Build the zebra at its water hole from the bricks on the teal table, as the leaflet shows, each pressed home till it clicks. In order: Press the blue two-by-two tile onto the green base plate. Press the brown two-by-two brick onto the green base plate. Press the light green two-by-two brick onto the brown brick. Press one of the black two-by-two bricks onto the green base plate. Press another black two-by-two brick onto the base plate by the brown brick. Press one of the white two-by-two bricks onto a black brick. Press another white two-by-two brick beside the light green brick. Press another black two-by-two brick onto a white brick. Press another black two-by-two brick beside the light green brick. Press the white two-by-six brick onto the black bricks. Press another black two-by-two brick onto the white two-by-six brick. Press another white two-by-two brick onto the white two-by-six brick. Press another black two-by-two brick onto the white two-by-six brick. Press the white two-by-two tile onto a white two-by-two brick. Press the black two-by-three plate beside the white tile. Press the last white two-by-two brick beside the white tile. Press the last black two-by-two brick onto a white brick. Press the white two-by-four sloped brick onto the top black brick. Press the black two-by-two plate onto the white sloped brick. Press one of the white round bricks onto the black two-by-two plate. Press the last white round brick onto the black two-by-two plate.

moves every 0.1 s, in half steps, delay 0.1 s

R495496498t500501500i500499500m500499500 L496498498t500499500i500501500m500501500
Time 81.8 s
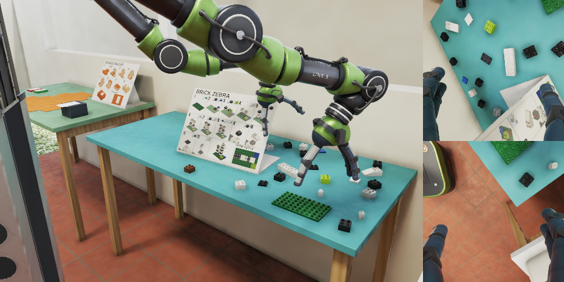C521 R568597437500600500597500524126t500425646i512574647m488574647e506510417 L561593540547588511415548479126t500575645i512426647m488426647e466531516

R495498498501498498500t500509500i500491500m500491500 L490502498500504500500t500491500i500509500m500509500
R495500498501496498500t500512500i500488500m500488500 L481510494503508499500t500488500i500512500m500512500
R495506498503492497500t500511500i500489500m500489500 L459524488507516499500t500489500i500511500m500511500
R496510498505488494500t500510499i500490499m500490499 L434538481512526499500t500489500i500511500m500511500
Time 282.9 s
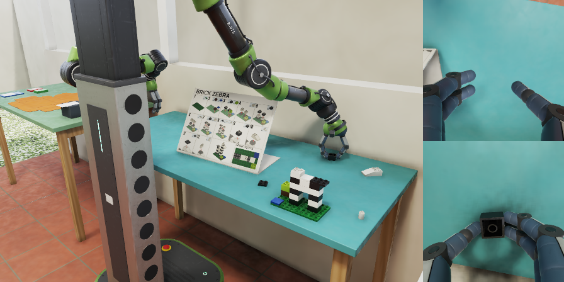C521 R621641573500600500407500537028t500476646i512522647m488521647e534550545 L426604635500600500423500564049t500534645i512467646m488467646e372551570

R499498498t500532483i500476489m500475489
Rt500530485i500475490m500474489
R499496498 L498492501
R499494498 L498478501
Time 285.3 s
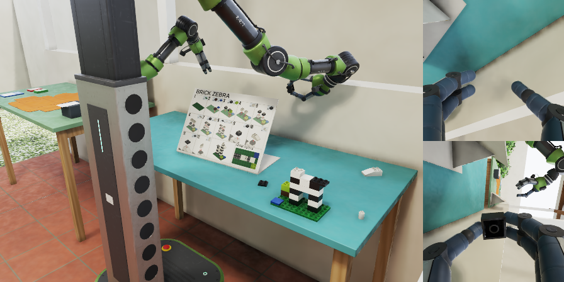C521 R582577609415515550480402495025t500479644i512522646m488521647e548540547 L494561661541590516492486599050t500534645i512467646m488467646e411564601

R399426569539502554500 L568446483504542473500
R398428567538502552500 L567446479503544475500
R398426567538502549500 L566448477501544476500
R400424566538502549500 L565450475498542475500
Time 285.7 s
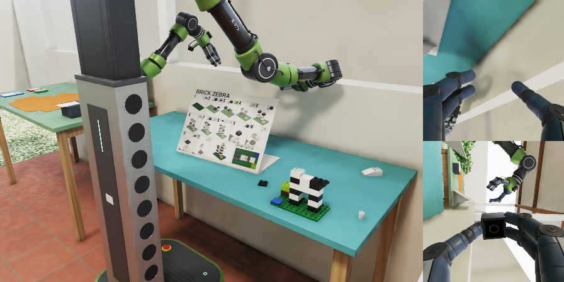C521 R568565620415482550506403475025t500479644i512522646m488521647e539546549 L505553659554584507512484598050t500534645i512467646m488467646e415564603

R403424564536502546500 L564452474498542475500
R410428560534502542500 L563454472496542474500
R422440549529502534500 L562454468494542475500
R441458537522502527500 L560456464492542477500
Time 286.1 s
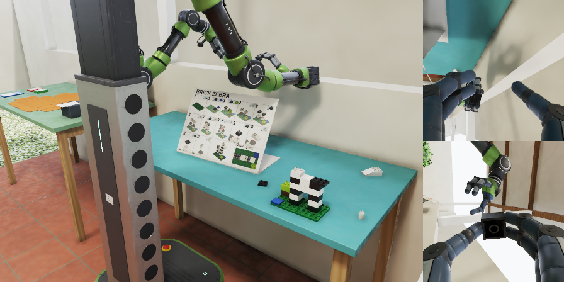C521 R550550632426448542532417453025t500479644i512522646m488521647e529551550 L519544653566574489536481591050t500534645i512467646m488467646e420563607

R463478524513500518500 L558460461492542477500
R481490512506500510500 L553466457492540479500
L545474459491534482500
L532482465491524486500
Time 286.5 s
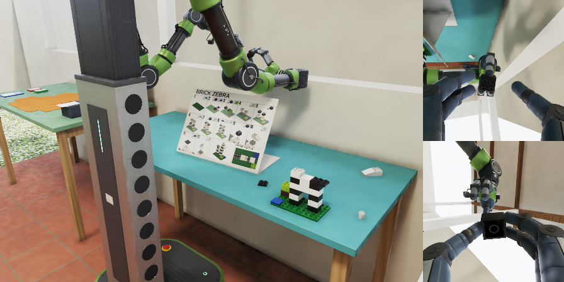C521 R545546636431438537540425447025t500479644i512522646m488521647e524553551 L529537646570565469555479581050t500534645i512467646m488467646e426562611

L518490477495516492500
L506496487
hold
hold
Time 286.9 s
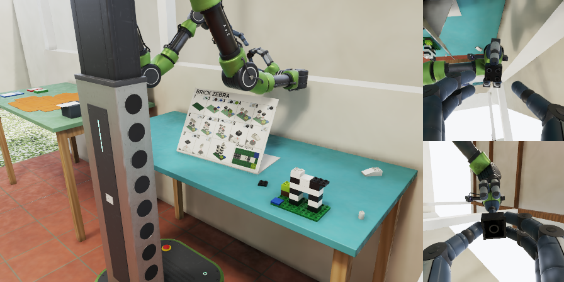C521 R544546636432437538540425447025t500479644i512522646m488521647e523553551 L532536643569561461561479576050t500534645i512467646m488467646e428561613

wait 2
L511508491497500499500
L524518485
L534526479496500500500
L534528479496500500500
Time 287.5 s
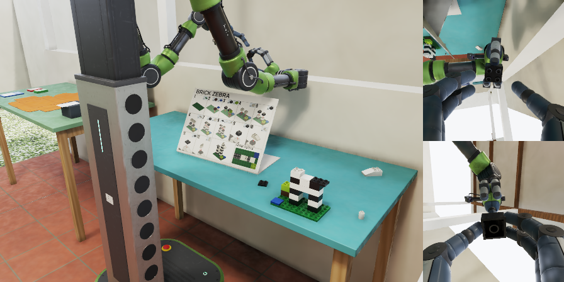C521 R544546636432437538540425447025t500479644i512522646m488521647e523553551 L534537642570560460561480576050t500534645i512467646m488467646e428561613

L524518485
hold
hold
hold
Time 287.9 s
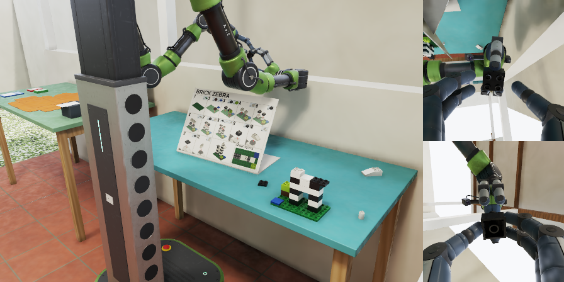C521 R545546636432437538540425447025t500479644i512522646m488521647e523553551 L539541639569559459561482577050t500534645i512467646m488467646e429561612

Rt500528488i500474488m500473488
hold
hold
L497498499
hold
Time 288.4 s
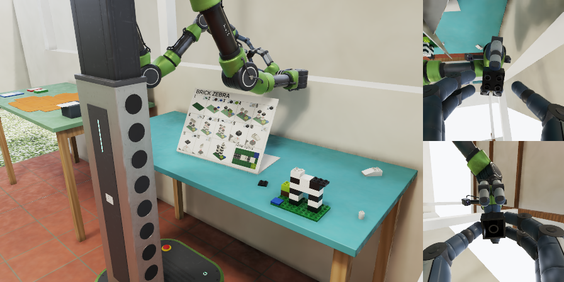C521 R544546636432437538540425447025t500479644i512521646m488520646e523553551 L539541639569559459561481577050t500534645i512467646m488467646e429561612

hold
L504504495t500495500i500505500m500505500
L509510492
L508510490t500495500i500505500m500505500
Lt500495500i500505500m500505500
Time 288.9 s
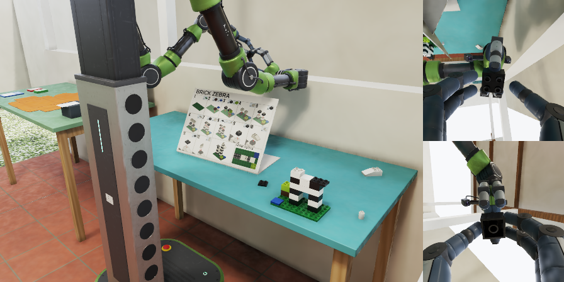C521 R544546636432437538540425447025t500479645i512521646m488520646e523553551 L540542638569559459561482577042t500530645i512471646m488471646e429561612

L501500497t500495500i500505500m500505500
Lt500495500i500505500m500505500
Lt500495500i500505500m500505500
Lt500495500i500505500m500505500
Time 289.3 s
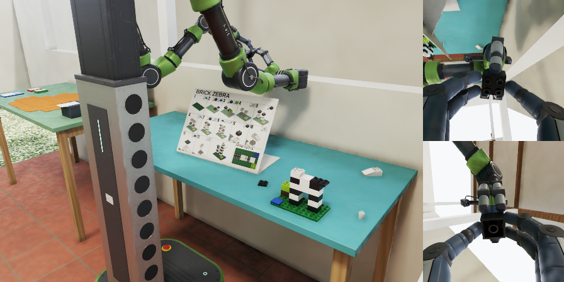C521 R544546636432437538540425447025t500479645i512521646m488520646e523553551 L541542638569559459561481577031t500525645i512476646m488476646e429561611

Lt500499500i500501500m500501500
Lt500489496i500509497m500509497
Lt500477489i500518493m500518493
Lt500469484i500525490m500525490
hold
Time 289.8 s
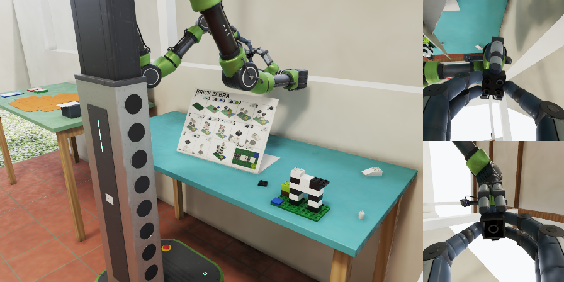C521 R544546636432437537540425447025t500479645i512521646m488520646e523553551 L541542638569559459561481577026t500521644i512478646m488478646e429561611

Li500525490m500525490
Rt500515495i500487496m500486496 Lt500472486
Rt500501500i500499500m500499500
Rt500499500i500501500m500501500
Rt500497500i500502500m500502500
Rt500497500i500503500m500503500
Rt500492500i500508500m500509500
Rt500491500i500509500m500510499
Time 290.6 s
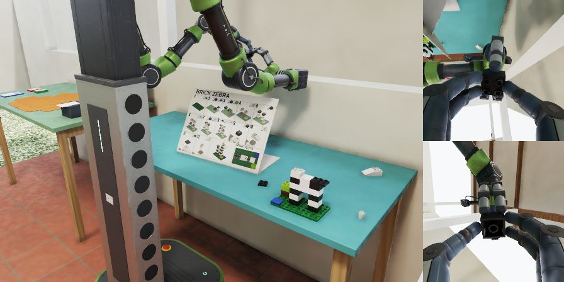C521 R544546636432437538540425447031t500475645i512524646m488523647e523553551 L541542638569559459561481577025t500520644i512478646m488478646e429561611

hold
Ri500504500m500504500
hold
hold
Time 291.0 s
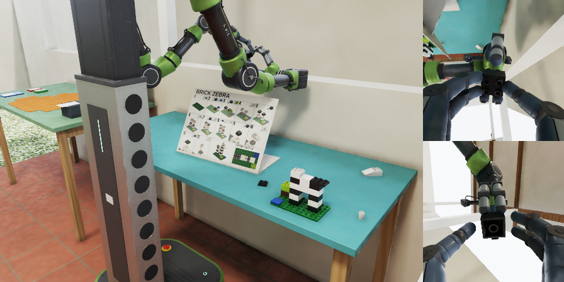C521 R544546636432437538540425447050t500466645i512533646m488533647e523553551 L541542638569559459561481577025t500520644i512478646m488478646e429561611

hold
R501502497
R507508493
R519518488 L492494503
R532528480 L484484508
R542538476 L469474515
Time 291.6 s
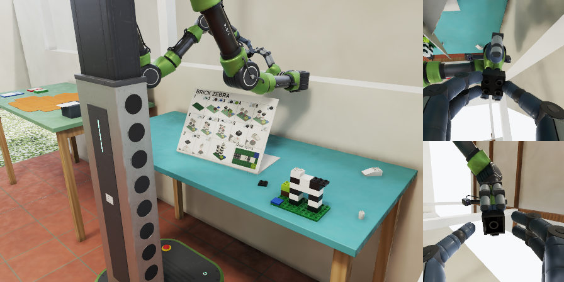C521 R546548635432437537540425447050t500466645i512533646m488533647e524553552 L540542638569559459561481577025t500520644i512478646m488478646e429561611

R547542473 L459464521
R537536476 L461468520
R521520484 L473478513
R507506493
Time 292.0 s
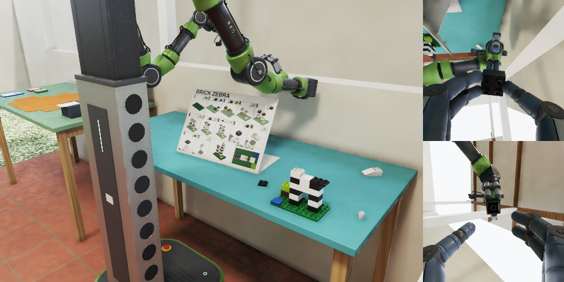C521 R554555631432437538540425447050t500466645i512533646m488533647e531549553 L534537642569559459561481577025t500520644i512478646m488478646e429561613

hold
L497498499t500473487i500526489m500526489
hold
R499498498
R504492491497502495500
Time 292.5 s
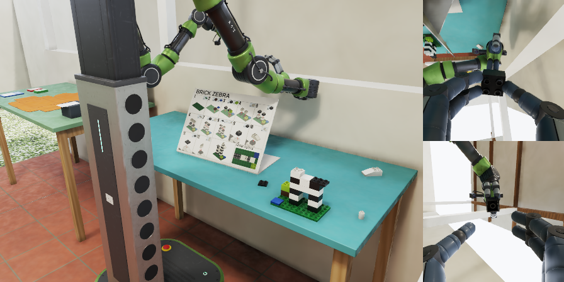C521 R555556630432437538540425447050t500466645i512533646m488533647e532548553 L534536642569559459561481577025t500520644i512478646m488478646e429561613

R513490480491506489500
R533498458481514481500
R548514437473520472500
R565530419463526464500
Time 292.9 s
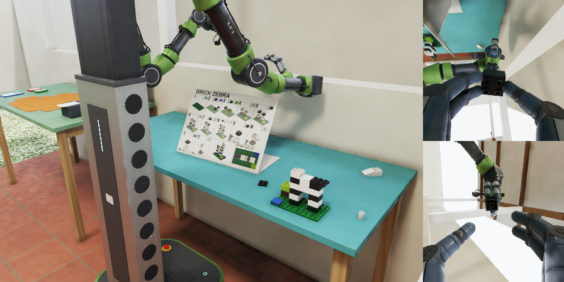C521 R558555626430445545532419451050t500466645i512533646m488533647e531550550 L534536642569559459561481577025t500520644i512478646m488478646e429561613

R571544410454528458500
R573550409449532457500
R569554411446532456500
R565554416445532459500
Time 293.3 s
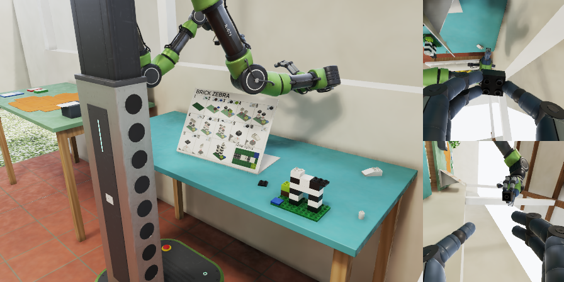C521 R571564612430478568503404472050t500466645i512533646m488533647e530554540 L534536642569559459561481577025t500520644i512478646m488478646e429561613

R563556420442532461500
R559558425440532462500
R557560429440532465500
R553562431438532466500
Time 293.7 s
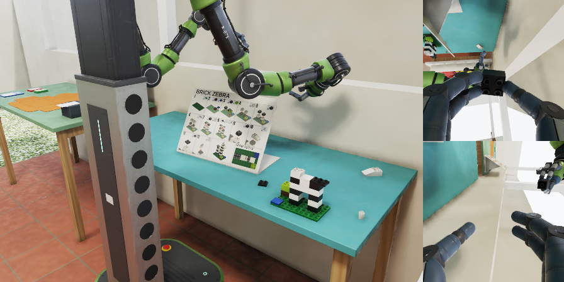C521 R582575599444518581478403507050t500466645i512533646m488533647e527556534 L534536642569559459561481577025t500520644i512478646m488478646e429561613

R551566435436534470500
R550570437435534472500
R548576441435534475500
R544582446433532476500
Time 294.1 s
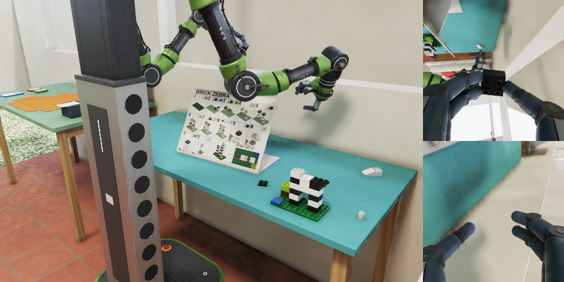C521 R591586588464552578468415542050t500466645i512533646m488533647e523557532 L534536642569559459561481577025t500520644i512478646m488478646e429561613

R543586452431532480500
R539594457430532483500
R535602461431532485500
R530612469430532487500
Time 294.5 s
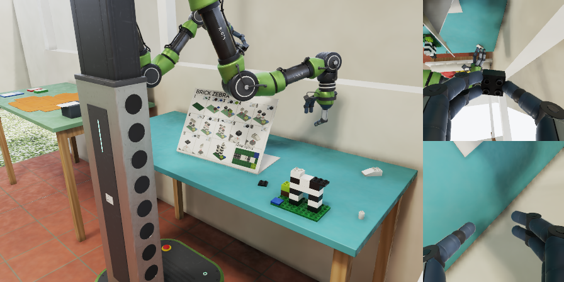C521 R600603578487584552473447580050t500466645i512533646m488533647e522558534 L534536642569559459561481577025t500520644i512478646m488478646e429561613

R524618475431532489500
R516618485436530493500
R509608492442524494500
R503584498456518497500
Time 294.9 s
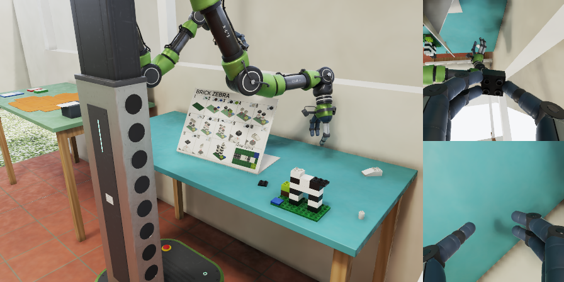C521 R605621573498598522486478597050t500466645i512533646m488533647e526555541 L534536642569559459561481577025t500520644i512478646m488478646e429561613

R498558501470512498500
R496530500485508498500 Lt500473488
hold
hold
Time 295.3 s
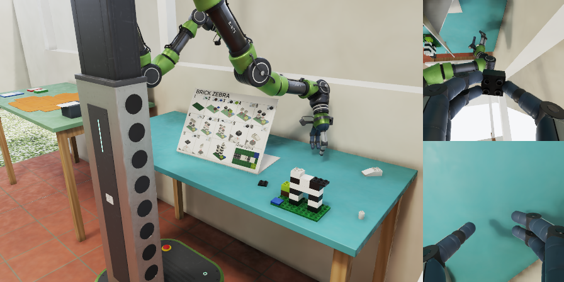C521 R606634572500600500495500600050t500466645i512533646m488533647e534549549 L534536642569559459561481577025t500520644i512478646m488478646e429561613

hold
hold
hold
hold
hold
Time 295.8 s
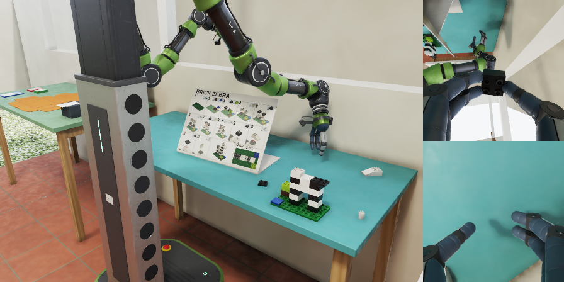C521 R606634572500600500495500600050t500466645i512533646m488533647e534549549 L534536642569559459561481577025t500520644i512478646m488478646e429561613

R498498501
hold
hold
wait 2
B497497500
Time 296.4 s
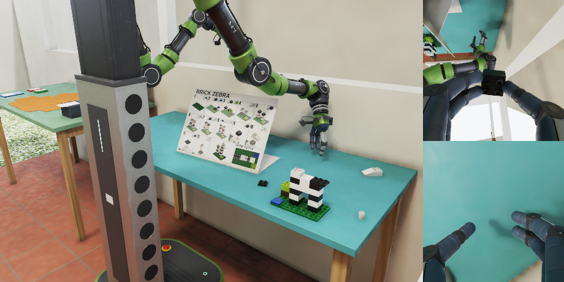C521 R606634572500600500495500600050t500466645i512533646m488533647e534549549 L534536642569559459561481577025t500520644i512478646m488478646e429561613

B493491500
B487483500
B482476500
B477469500
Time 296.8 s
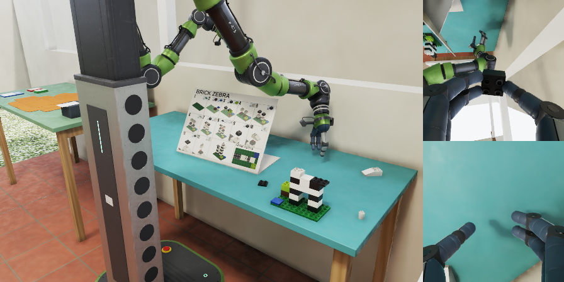C521 R606634569500600499495501600050t500466645i512533646m488533647e534549545 L534537639569559459561482577025t500520644i512478646m488478646e429561609

B473464499
B468459499
B465454499
B462450500
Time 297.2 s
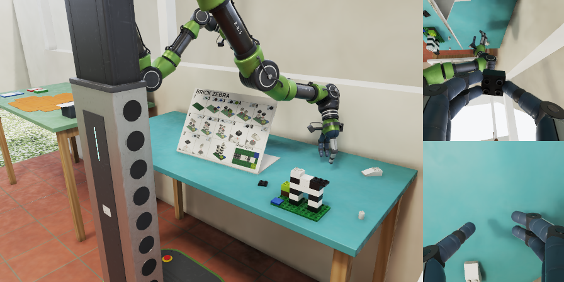C521 R609634549500600500496500600050t500466645i512533646m488533647e537549526 L537536619569559459562481577025t500520644i512478646m488478646e432561591

B460447500
B458445500
B457443499
B456442499
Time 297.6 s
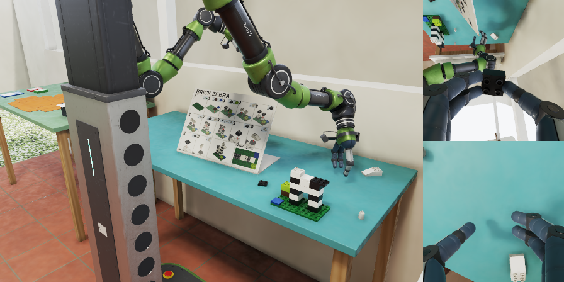C521 R613634526500600500496500600050t500466645i512533646m488533647e542549499 L541536596569559459561481577025t500520644i512478646m488478646e437561563

B456442499
Lt500474489 B457443499
B458446499
B461449500
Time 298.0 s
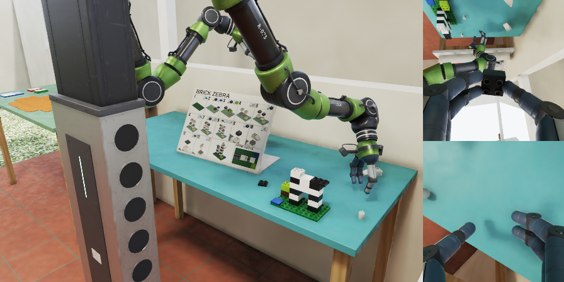C521 R619634491500600500496500600050t500466645i512533646m488533647e547549469 L548536561569559459562481576025t500521644i512478646m488478646e442561533

B464452500
B467456499
B470462499
B475467500
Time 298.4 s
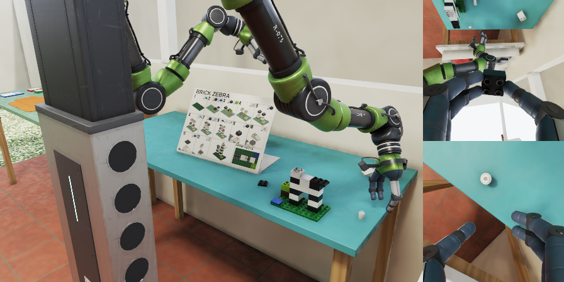C521 R623634465500600500496500600050t500466645i512533646m488533647e551549443 L552536536569559459562481576025t500521644i512479646m488479646e447561508

B480473500
R497498502 B485480500
B490487500
B495494500
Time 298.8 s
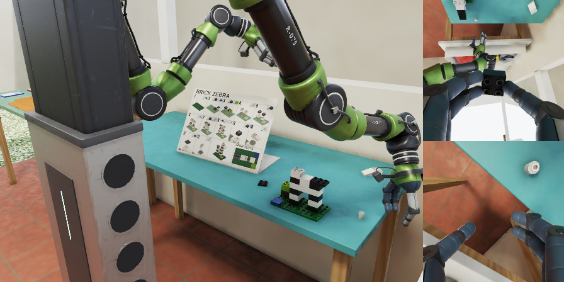C521 R626634451500600500496500600050t500466645i512533646m488533647e554549429 L554536522569559459562481576025t500521644i512479646m488479646e449561493

hold
hold
hold
hold
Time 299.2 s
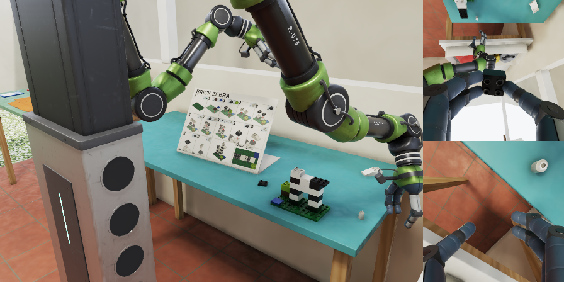C521 R626634449500600500496500600050t500466645i512533646m488533647e554549427 L554536520569559458562482576025t500521644i512479646m488479646e449561491

hold
L500494488502500503500
L503494479504500507500
L510512460509500513500
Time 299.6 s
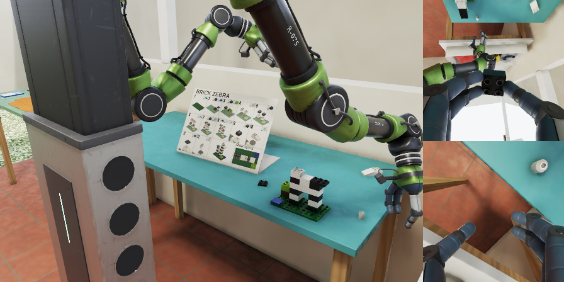C521 R626634449500600500496500600050t500466645i512533646m488533647e554549427 L554536519569560459562481576025t500521644i512479646m488479646e449561491

L516540440514498522500
L520568423518498529500
L521586415521498536500
L521596418522498538500
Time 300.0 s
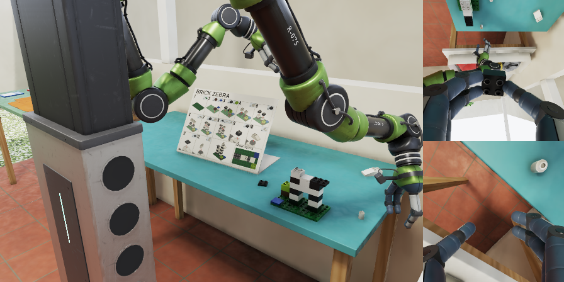C521 R626634449500600500496500600050t500466645i512533646m488533647e554549427 L557542511562570464563483575025t500521644i512479646m488479646e451561488

L520600423523498540500
L518604431522498541500
L516606440523498543500
L514610448523498543500
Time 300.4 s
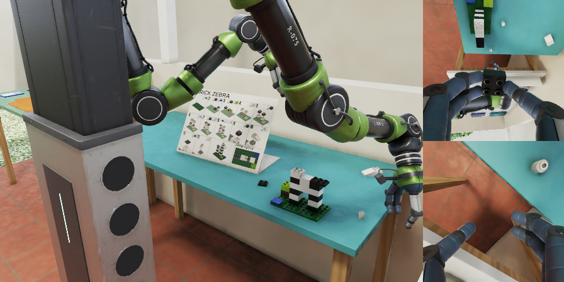C521 R626634449500600500496500600050t500466645i512533646m488533647e554549427 L560559497544586474566489574025t500521644i512479646m488479646e454561483

L513614454520498542500
L510620460520498542500
L508624469519498540500
L506620477517500537500
